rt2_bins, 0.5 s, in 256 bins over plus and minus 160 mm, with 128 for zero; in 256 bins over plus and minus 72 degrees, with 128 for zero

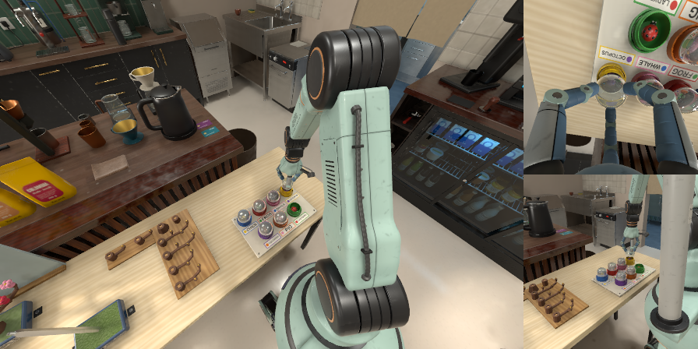R 380 -194 97, 0 0 -100, 20 98 0, 41, tips 0 -27 146, 24 15 146, -25 15 146. Base. Camera 35 169 754, 52 -34 -78, -54 -84 0

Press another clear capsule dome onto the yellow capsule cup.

0 128 129 107 128 128 128 208 128 128 128 128 128 128 128 128 128 128 128 128
